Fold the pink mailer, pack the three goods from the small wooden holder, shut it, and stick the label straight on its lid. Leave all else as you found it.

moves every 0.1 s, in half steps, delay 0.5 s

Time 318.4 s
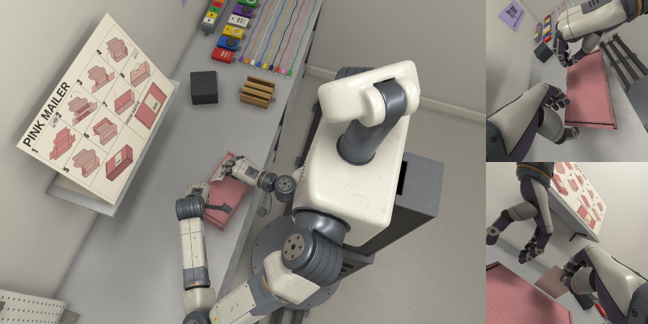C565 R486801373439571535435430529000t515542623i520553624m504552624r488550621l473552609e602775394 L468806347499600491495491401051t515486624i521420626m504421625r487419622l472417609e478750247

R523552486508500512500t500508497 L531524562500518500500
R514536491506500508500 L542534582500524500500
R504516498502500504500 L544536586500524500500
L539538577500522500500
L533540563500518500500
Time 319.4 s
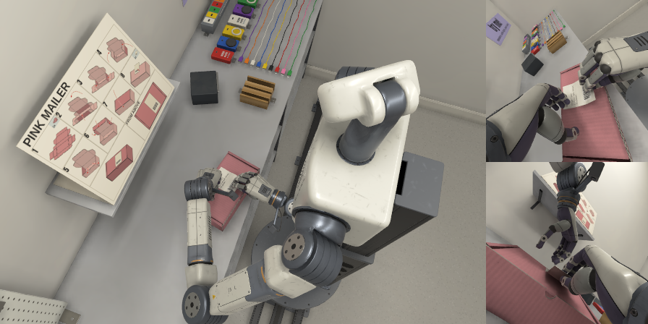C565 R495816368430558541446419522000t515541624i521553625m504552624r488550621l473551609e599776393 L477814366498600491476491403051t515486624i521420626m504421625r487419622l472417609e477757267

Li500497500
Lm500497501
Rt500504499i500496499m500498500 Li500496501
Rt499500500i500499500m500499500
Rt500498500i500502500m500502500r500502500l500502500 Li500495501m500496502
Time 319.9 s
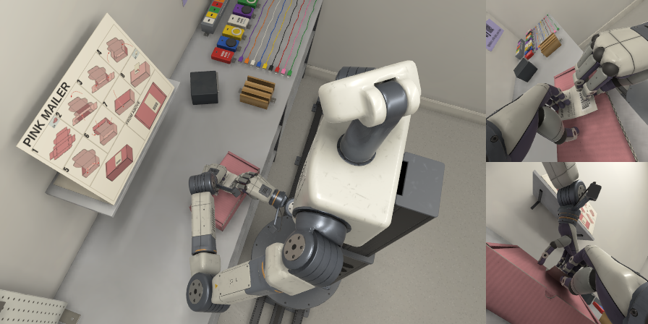C565 R495816368430558542446419522000t515541624i521553625m504552624r488550621l473551609e599776393 L479820370498600493473492404049t515486624i521422625m504422625r487419622l472417609e478759270

Rt500496500i500505500m500505500r500505500l500505500
Rt500490500i500513500m500511500r500512500l499513500
Rt500488500i500510500m500510501r500509500l500510500 Lm500496502
Rt500489500m500508501r500510501l500507500 Li501494501
Rt499492500l500506500 Li501494500m499495502
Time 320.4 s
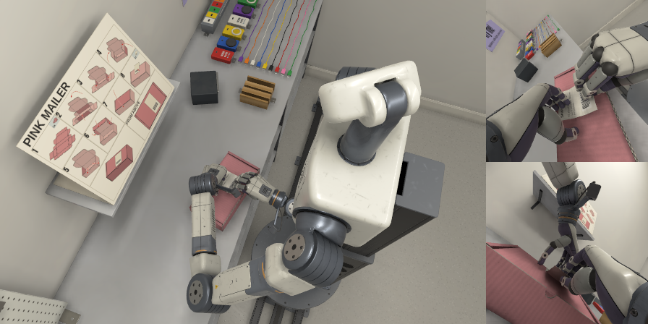C565 R495816367430558541446419522000t515540624i521553625m504552624r488550621l473551609e599776393 L479820370498600493473493404049t515486624i521422625m504422625r487419622l472417609e478759270

hold
Li500494500
R504498498494502495500t499497500i500502501m500502501r499502500l500502500 Lm499494502
R505498497485508484500
R510496495476512476500t498497500i500503500m500503500r500503500l500503500 Lm500494502
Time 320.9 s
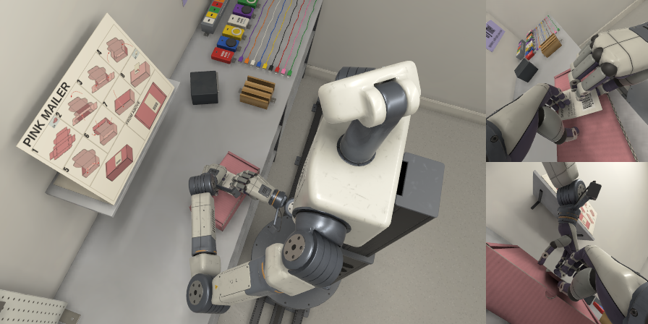C565 R494817368430558541446419522022t516527624i521565625m504564625r488563621l473563609e599776393 L479820370498600493473493404049t515486624i521422626m504421625r487419622l472417609e478759270

R515494492472516471500r500502500 Lm500493502
R518494489472512471500t499495500i500504500m500504500r500504500l500504500
R514494491475510471500t500499500i500503500 Li500497500
R511498494480504472500t501498500i500505500m500505500r500505500l500505500 Lm500493502
R510500495481502470500t501499500e517492480 Li500498500
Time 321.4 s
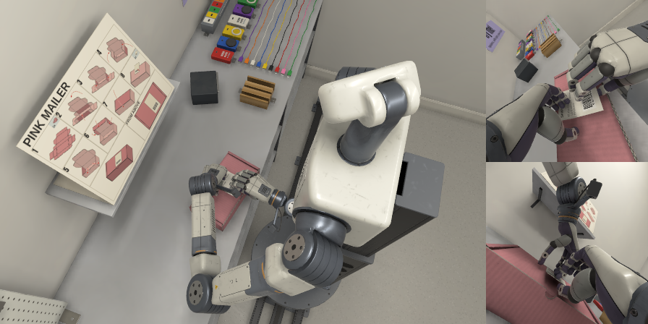C565 R495817368434564540443423528027t516524624i521567626m504566626r487567622l473568609e601776391 L479820370498600493473493404051t515486624i521419625m504422625r487419622l472417609e478759270

R504502498481500470500t501497500i500505500m500505500r500505500l500505500e501500498 Li500499500
R496502499478498467500t500497500e484508512 Li499499500
R490502499478496465500t500495500i500505500m500505500r500505500l500505500e469514521
R489504501478496465500e461518524 Lm500492502
R489506501478496465500t500495500i500505500m500505500r500505500l500505500e452520527 Li500500501
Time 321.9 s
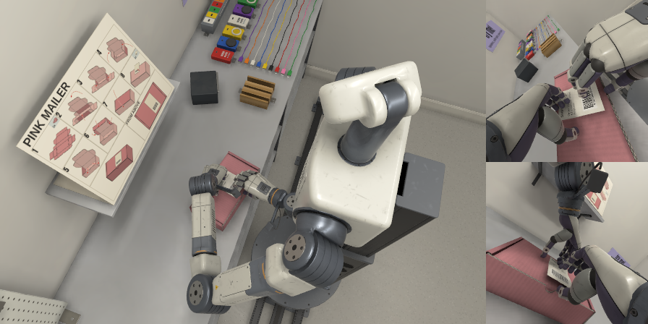C565 R499816365454584530430445546037t515521624i521572625m504572625r487573622l473574609e608773383 L479820370498600493473493404051t515486624i521419625m504421625r487419622l472417609e478759270

R489510501478498465500e447520528
R489512501479498466500t500495500i500505500m500505500r500505500l500505500e444518531 Li500501500
R492516501479498469500t500496500e445516532
R503514497484498476500r500503500e461510527
R515510492489500482500i500501500e484504512 Lm500491502
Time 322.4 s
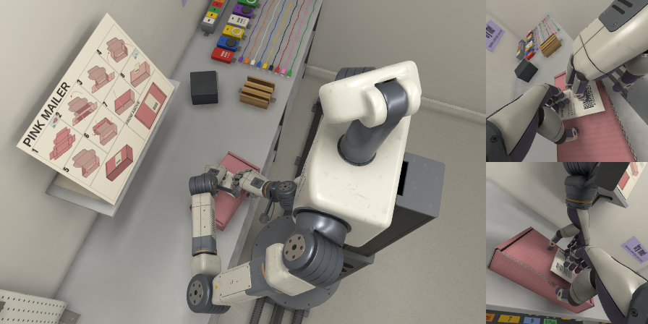C565 R499817364478597514418474551048t515515624i521579625m504579625r487579622l473581609e601776388 L479820370497600493473493404051t515486624i521419625m504421625r487419622l472417609e478759270

R527508484495500488500m500501500 Li499501500
R533506481497500492500
R529506482497500495500 Li499502500
hold
Li500502500m500491502
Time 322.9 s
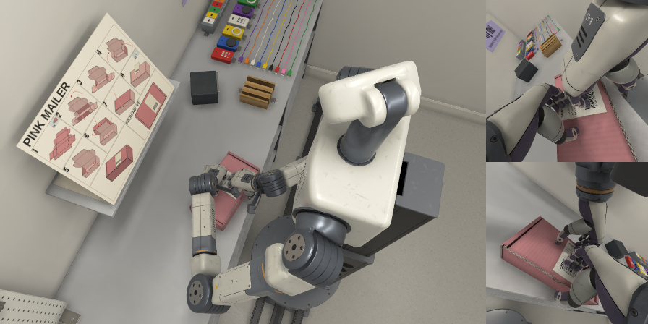C565 R499820363501600499414502552060t515510624i521585625m504584625r487585622l473587609e591779394 L479820370498600493473493404051t515486624i521419625m504421625r487419622l472417609e478759270

R502504501i500498500
hold
R502500501i499497500 L500508497i500502500
R500472503 L498480496m500490502
R501442508t500496500i500502500m500503500r500503500l500503500 L495452493t500503500i500499501m500487502r500497500l500497500
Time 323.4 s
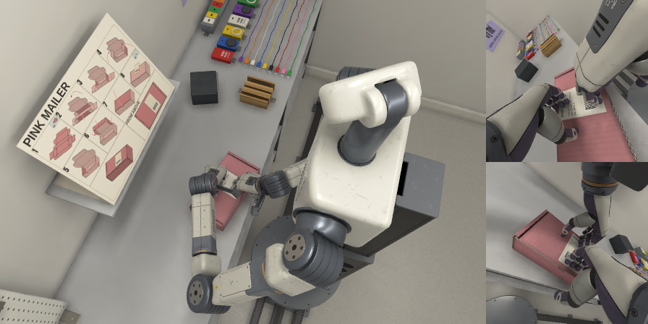C565 R504820359506600496415507552061t515509624i521586625m504585625r487585622l473587609e594778392 L479820370497600493473493404051t515486624i521419625m504421625r487419622l472417609e478759270

R503438530i500504500 L486444485i500497500m500491500
R509460550t500495500i501506500m500505500r500505500 L478460473t500505500i500494500m500501499r500495500l501498500
R512480566t500496500l500503499e515490550 L475478465t500504500m500505499l500498500
R510484567t500495500i500505500m500505500r500505500l500505498e514488554 L472484465t500506500i500494500m500502499r500495500l500497500
R509484569i500504500r500504500 L471486467
R510484567t500495500i500505500m500505500r500505500l499504498 L472488465t500505500i500495500m500496500r500495500l501497499
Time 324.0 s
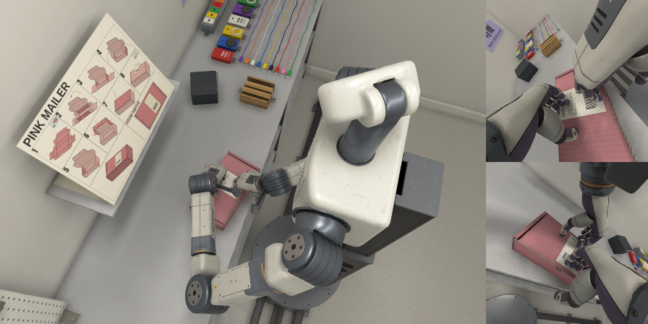C565 R505814360506600496415507552063t515508624i521585625m504587625r487587622l473589609e594778392 L478815369498600492473491404058t515487624i521420626m504410627r487418622l472416609e476757269

R510484567t500496500i500504500r500504500l499503499 L472486465m500497500l500496499
R510486567t500495500i500505500m500505500r500505500l500504499 L473486464t500505500i500495500m500495500r500495500l500494498
R510486567t500496500i500504500m500504500r500504500l500503499 L472486465
R510486567t500495500i500504500m500505500r500505500l500504498 L472488465t500506500i500495500m500495500r500495500l500495498e492476469
R510484567i500504500m500504500 L471488464
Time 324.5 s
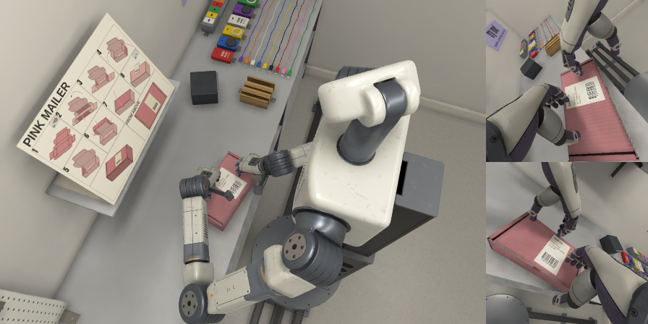C565 R507808375506600496415508552077t515501624i521593625m504593625r487593622l473594607e598775404 L472809361497600491473491404068t515494625i521412626m504411625r487411622l472411609e474753261

R510484567t501495499i500505499m500505500r500505500l500504498e515472558 L472486465t500505500i500495500m500495500r500495500l500496498
R510484567m500504500e515468558 L474486466
R509486566t500496499i500503499m500504500r500504500l500503498 L472486465t500505500i500495500m500495500r500495500l500496498
R508488555l500502499 L472486465l499496498
R507492541 L471488464500500500500t501504499i500496499m500495500r500495500l499495497
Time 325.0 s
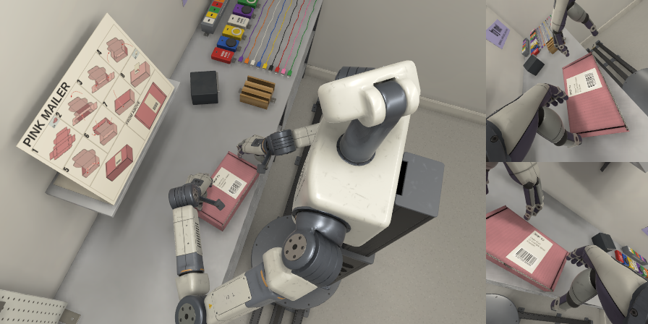C565 R510805391506600496415508552092t514493624i521600625m504600625r487601622l472600605e603770416 L466806353498600491473491404082t515502625i521405626m504405626r487404622l473404606e473748254

R504494522 L472488465
L472488465t500503499i500497499m500496500r500496500l500497498
R500500503 L477488472
L483492480
L491496489t500501500
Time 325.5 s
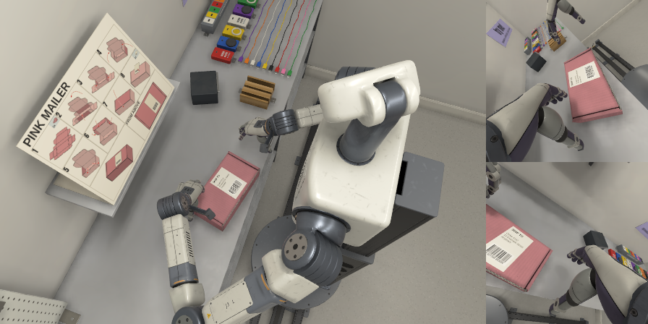C565 R512801405506600496415508552096t515488623i521606624m504606625r487607622l472603603e607763427 L459803345498600491473491404095t515508624i521398625m504398626r487398622l472399604e473744248

L495498493
hold
R500500500
hold
hold
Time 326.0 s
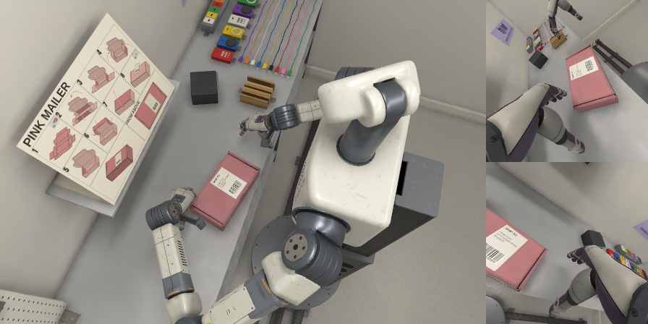C565 R512801407506600496415507552096t515488623i521606624m504606625r487607622l472604602e607762428 L454800338498600491473491404096t515512623i521395624m504394626r487393622l473399604e473741244

hold
hold
hold
hold
hold
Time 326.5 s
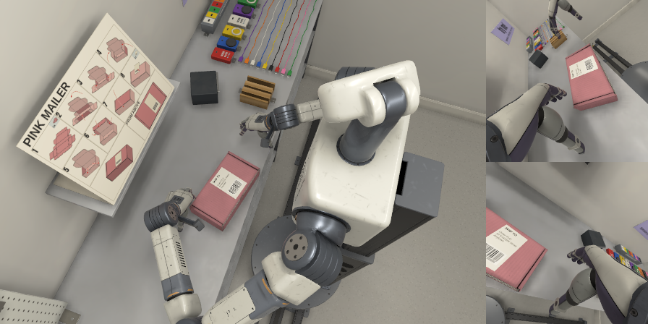C565 R512801408506600496415507552096t515488623i521606624m504606625r487607622l472604602e607763428 L454800338498600491473491404096t515512623i521395624m504394626r487393622l473399604e473741243

hold
hold
hold
hold
